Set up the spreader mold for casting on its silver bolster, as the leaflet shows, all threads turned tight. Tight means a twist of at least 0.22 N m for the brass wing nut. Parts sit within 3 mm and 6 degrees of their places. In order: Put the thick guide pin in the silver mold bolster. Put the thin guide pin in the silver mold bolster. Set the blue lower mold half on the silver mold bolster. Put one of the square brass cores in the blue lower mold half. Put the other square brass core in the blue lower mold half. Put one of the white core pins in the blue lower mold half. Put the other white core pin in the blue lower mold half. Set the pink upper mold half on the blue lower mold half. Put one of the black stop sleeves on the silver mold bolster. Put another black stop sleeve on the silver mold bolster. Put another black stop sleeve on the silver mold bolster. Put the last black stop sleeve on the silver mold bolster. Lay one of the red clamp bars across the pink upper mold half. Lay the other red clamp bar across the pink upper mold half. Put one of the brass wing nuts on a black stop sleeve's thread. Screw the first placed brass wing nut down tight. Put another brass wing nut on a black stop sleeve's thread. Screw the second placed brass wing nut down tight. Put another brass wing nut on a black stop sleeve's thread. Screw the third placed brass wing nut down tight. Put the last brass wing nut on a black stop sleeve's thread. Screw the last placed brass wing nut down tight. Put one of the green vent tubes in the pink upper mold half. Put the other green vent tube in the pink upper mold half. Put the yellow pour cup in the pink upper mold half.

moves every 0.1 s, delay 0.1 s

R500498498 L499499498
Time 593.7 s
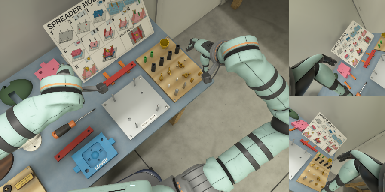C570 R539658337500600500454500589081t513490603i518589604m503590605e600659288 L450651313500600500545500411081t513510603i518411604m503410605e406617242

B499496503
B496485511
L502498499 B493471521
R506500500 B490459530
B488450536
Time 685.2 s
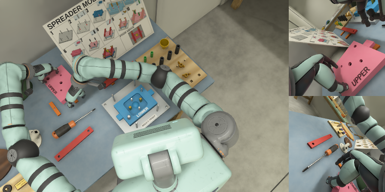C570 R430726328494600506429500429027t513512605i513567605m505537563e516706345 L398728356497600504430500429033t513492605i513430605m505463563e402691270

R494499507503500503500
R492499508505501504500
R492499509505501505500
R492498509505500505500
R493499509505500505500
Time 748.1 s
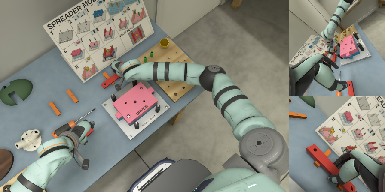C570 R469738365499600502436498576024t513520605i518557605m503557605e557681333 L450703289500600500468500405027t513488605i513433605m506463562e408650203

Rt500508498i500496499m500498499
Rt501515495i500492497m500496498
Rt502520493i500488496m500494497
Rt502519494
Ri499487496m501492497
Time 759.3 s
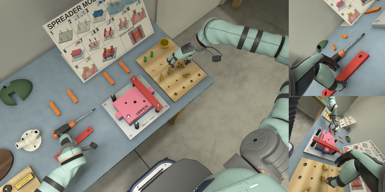C570 R532704359501600500401501483042t513512605i518567605m503567606e617649330 L426738287499600501569502427041t513487605i518434605m503434605e414674203

L501506498t500495500i500505500m500505500
L500505499t500495500i500505500m500505500
Lt500495500i500505500m500505500
Lt500495500i500505500m500505500
Lt500495500i500505500m500505500
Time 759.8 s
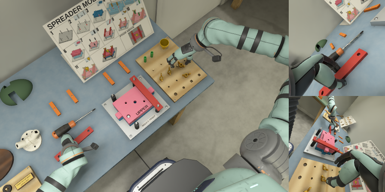C570 R532704359501600500401501483042t513512605i518567605m503567606e617649330 L426740287499600501569501427026t513481605i518442605m503442605e414676203

Lt500494500i500505500m500505500
Lt500496499i500502499m500501499
Lt501488497i500506498m500502499
Lt502481494i499510497m500505498
Lt502479493i499512496
Li499513496m501507498
Lm501508497
hold
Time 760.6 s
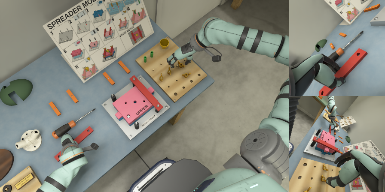C570 R532704359501600500401501483042t513512605i518567605m503567606e617649330 L426741287499600501569502427021t513478604i518445605m504444605e414676203

L500499499
hold
L500498499
L500492499e497494501
L500484499e496489501
L501479500500501500500
R500498498 L506476502500504500500
L517477509500515500500
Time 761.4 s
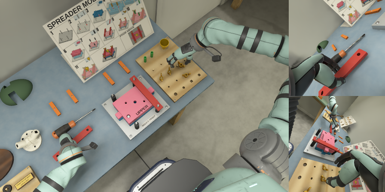C570 R532704359501600500401501483042t513512605i518567605m503567606e617649330 L427734287499600501568502426021t513478604i518445605m504444605e413671203

L529480516500526500500
L536481521500532500500
L539480523500535500500
L541480523500536499500e501483523
L541481523501536499500e503481527
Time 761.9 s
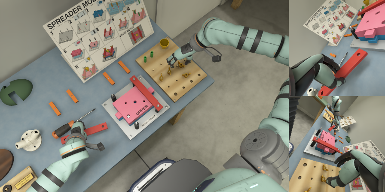C570 R532704359501600500401501483042t513512605i518567605m503567606e617649330 L444724298499600501521501402021t513478604i518445605m504444605e412664212

L540481523501536499500e506482530
L540480523500536499500e510483533
L540480523500536499500
L540481523500536500500
L539484523501535499500
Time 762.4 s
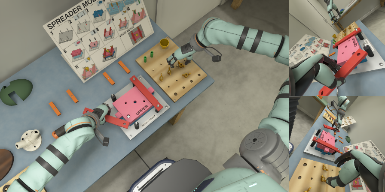C570 R532704359501600500401501483042t513512605i518567605m503567606e617649330 L466715311500600501455501411021t513478604i518445605m504444605e419655230

L535489520501531499500
L523500512501520499500
L510508504500509500500
L502507500500503500500
hold
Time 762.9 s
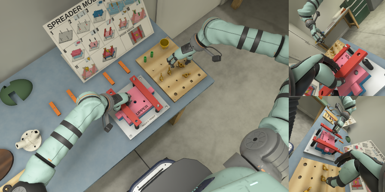C570 R532704359501600500401501483042t513512605i518567605m503567606e617649330 L478714318501600500424501435020t513478604i518445605m504444605e426659240

hold
hold
L500500498501500499500
L499502498501501499500
L499502498
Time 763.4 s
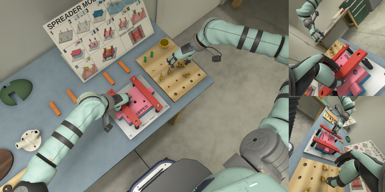C570 R532704359501600500401501483042t513512605i518567605m503567606e617649330 L478715318502600501424502435020t513478604i518445605m504444605e426661240

L500501498
L500501498
L500502498
L500502499
L500502499
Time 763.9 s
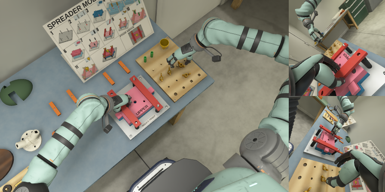C570 R532704359501600500401501483042t513512605i518567605m503567606e617649330 L478717318502600501423502436020t513478604i518445605m504444605e427662240

hold
hold
hold
hold
L501499498500501500500
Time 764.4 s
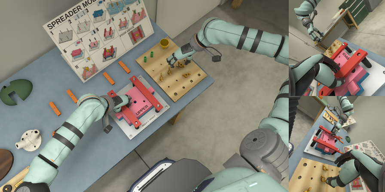C570 R532704359501600500401501483042t513512605i518567605m503567606e617649330 L478718318502600501423503436020t513478604i518445605m504444605e427662240

L501500497
L500503498
L500506498500500499500
L500507498
L500507498
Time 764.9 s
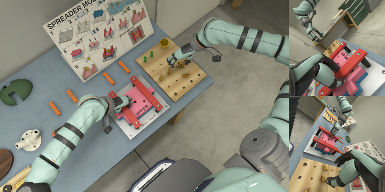C570 R532704359501600500401501483042t513512605i518567605m503567606e617649330 L478720318503600501423503436020t513478604i518445605m504445605e427664239

L500507499
hold
hold
L499504498t501485496i500509497m500505498
Lt500495499i500503499m500502499
Lt500501500i500499500m500499500
